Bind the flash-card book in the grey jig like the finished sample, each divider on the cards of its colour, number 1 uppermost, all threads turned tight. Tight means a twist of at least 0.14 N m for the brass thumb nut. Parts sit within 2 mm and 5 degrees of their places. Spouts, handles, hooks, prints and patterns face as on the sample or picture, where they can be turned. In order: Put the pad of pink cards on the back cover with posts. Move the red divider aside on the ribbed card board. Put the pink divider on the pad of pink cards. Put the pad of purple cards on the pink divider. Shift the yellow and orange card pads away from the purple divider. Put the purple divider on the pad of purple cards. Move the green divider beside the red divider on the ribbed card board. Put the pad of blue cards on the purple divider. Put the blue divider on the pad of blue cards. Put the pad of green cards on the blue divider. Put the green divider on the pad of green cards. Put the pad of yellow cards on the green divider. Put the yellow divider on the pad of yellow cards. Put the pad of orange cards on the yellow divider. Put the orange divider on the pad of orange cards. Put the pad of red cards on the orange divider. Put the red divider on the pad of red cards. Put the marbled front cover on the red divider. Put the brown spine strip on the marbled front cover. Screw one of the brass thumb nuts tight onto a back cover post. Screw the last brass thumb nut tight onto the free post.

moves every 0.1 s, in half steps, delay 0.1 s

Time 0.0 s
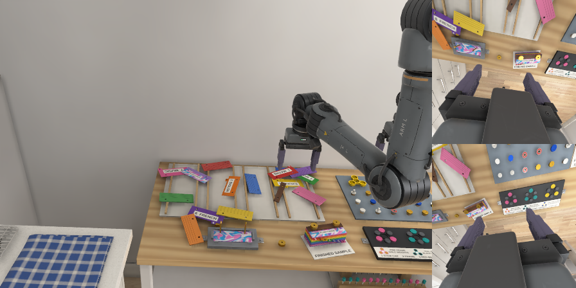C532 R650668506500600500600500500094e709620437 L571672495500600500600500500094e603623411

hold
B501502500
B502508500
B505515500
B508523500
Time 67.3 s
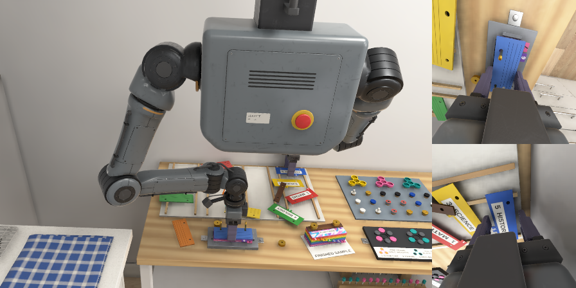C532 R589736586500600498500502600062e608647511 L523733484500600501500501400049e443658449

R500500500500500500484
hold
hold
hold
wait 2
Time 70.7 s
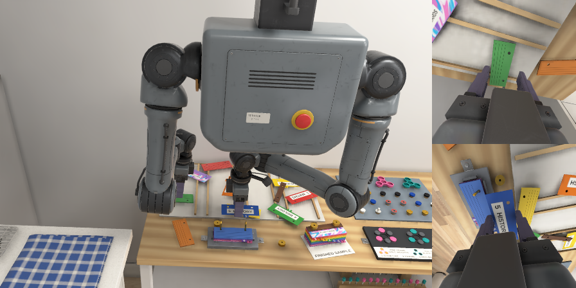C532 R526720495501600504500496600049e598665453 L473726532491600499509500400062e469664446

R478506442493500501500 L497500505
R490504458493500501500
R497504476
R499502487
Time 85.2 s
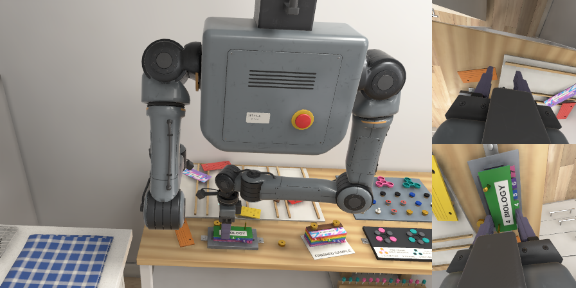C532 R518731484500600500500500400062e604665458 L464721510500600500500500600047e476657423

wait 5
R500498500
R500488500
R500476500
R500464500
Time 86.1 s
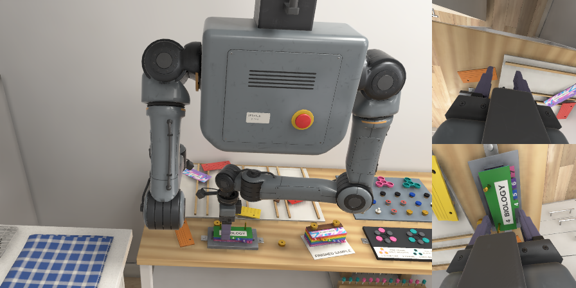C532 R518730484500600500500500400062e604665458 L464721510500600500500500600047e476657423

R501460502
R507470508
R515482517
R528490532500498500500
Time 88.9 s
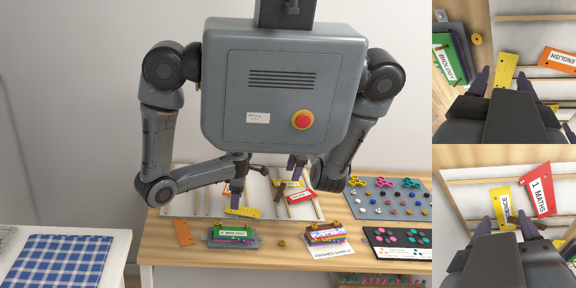C532 R588727565490599500514501401062e590663475 L529725516499600500519500598062e466665456

L514500501500502500500
hold
hold
hold
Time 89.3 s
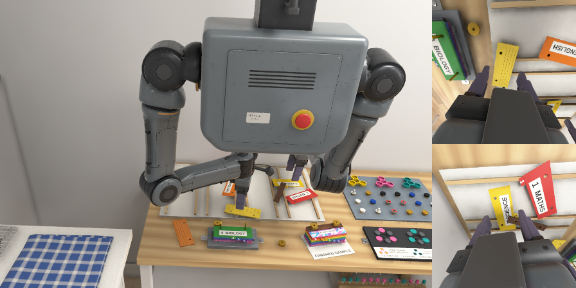C532 R588727565490599500514501401062e590663475 L533725517500600500521500598062e469665458

hold
hold
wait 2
L500504500
L500510500
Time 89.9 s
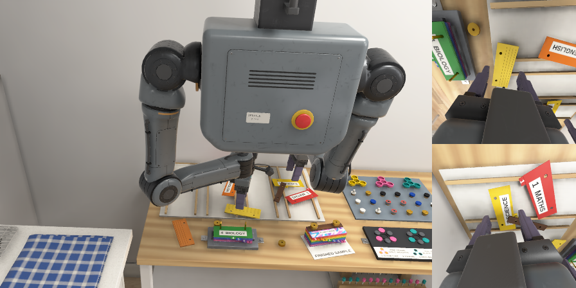C532 R588727565489599500514501401062e590663475 L533725517500600500521500598062e469665458

L500524500
L500536500
L502538499
L500534500
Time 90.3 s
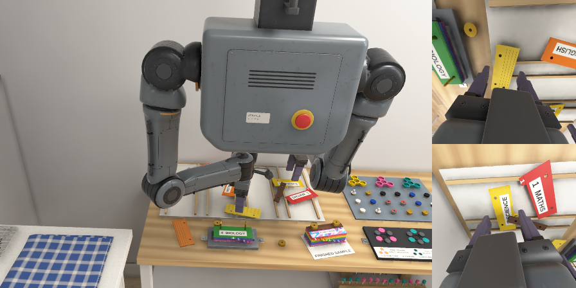C532 R588727565489599500514501401062e590663475 L533731517500600500521500598062e473665454

L500524500
L500512500
hold
hold
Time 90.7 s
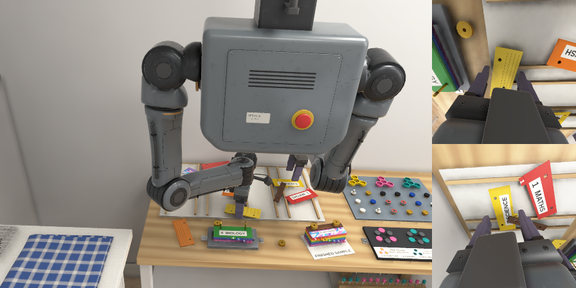C532 R588727565490599500514501401062e590663475 L533736517500600500521500598062e475665453

L500500500500500500484
hold
hold
hold
hold
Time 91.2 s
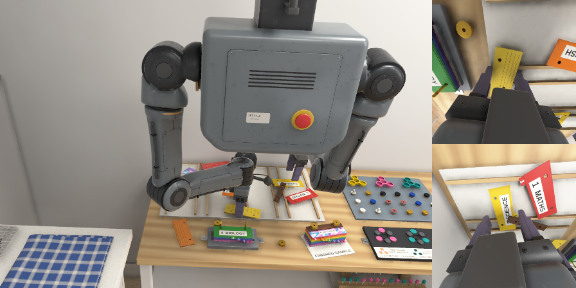C532 R588727565489599500514501401062e590663475 L533736517500600500521500598049e475665453

L500500500500500500495
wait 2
L500496500
L500488500
L500474500500502500504
L500460500500504500500
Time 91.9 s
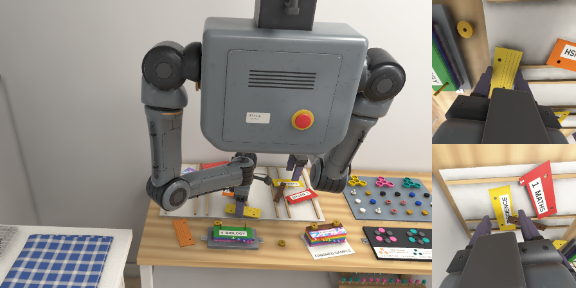C532 R588727565489599500514501401062e590663475 L533735517500600500521500598049e474665453

L499450496500514500500
L496448490500526500500
L495458483498544501500
L496472477498560501500
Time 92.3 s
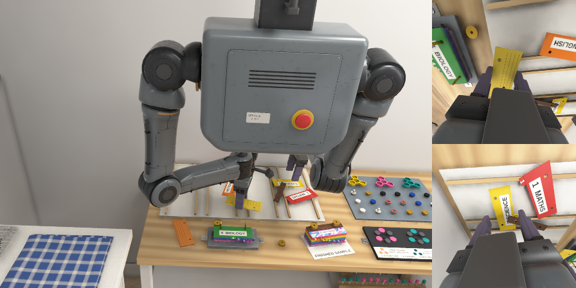C532 R588727565489599500514501401062e590663475 L532725516500600501531499595049e467665457

L496486471500576500500
L495496464500590500500
L493500461498596501500
L493500461498600501500
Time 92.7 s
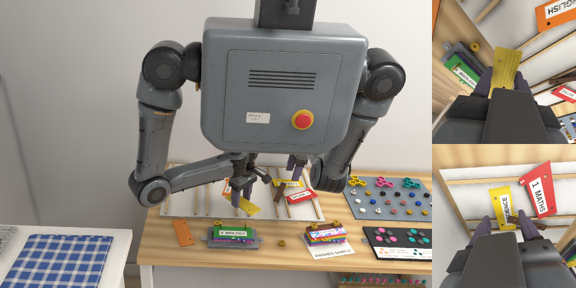C532 R588727565489599500514501401062e590663475 L531721509500600501577500563049e461664455

L494500463499602498500
L494500460499602498500
L493500458500600500500
L493500461500602500500
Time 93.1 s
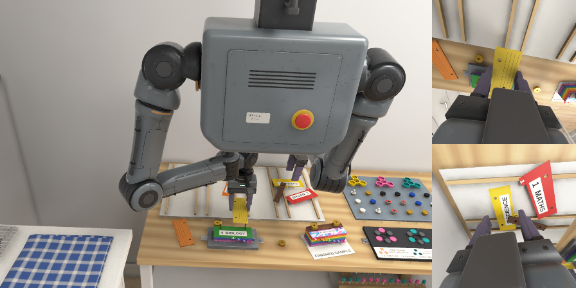C532 R588727565489599500514501401062e590663475 L530721501500600500600500491049e456662448

L492500464498602501500
L494500463498600501500
L494502463500596500500
L494500466500588500505e493494483
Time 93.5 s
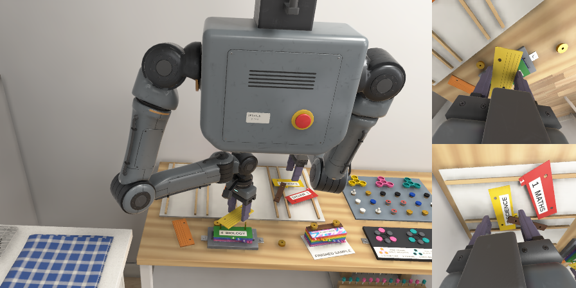C532 R588727565489599500514501401062e590663475 L528721492500600500564500423049e452660444

L493500471500574500500e497496484
L496500477498558501500e496498490
L497500484498540501500
L499500490500524500500
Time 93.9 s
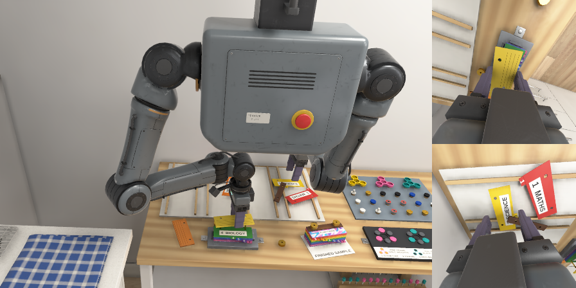C532 R588727565489599500514501401062e590663475 L527721485500600500509500400049e450659441

L500500497500512500500
L500500500
hold
hold
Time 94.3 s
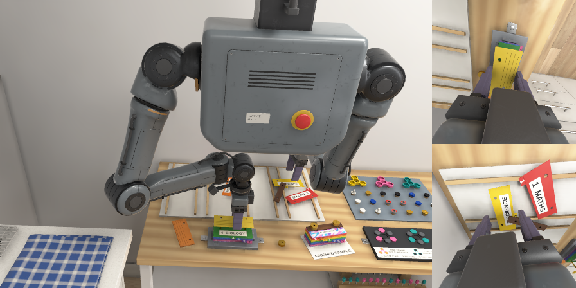C532 R588727565489599500514501401062e590663475 L527721485500600500500500400049e450659441

hold
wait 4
R500504500 L502500499
R498510501 L500502497
R498522501 L500506497
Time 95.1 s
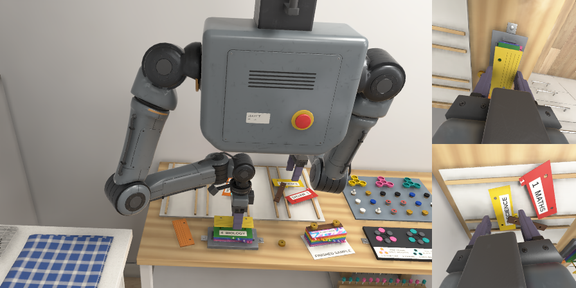C532 R588727565489599500514501401062e590663475 L527721484500600500501500400049e450659442

R496534501500498497500 L500510497
R496540501 L502514499
R497536500500500500500 L500518500
R499522498 L500524500
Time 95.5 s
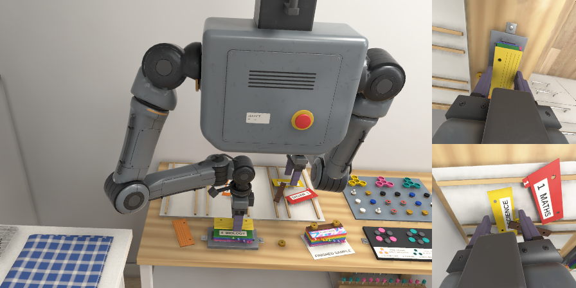C532 R587735565491600499515501401062e591663477 L527723484499600500501500400049e449659444

R498510501 L500528500
L500528500
R500500500 L498522501
L500514500
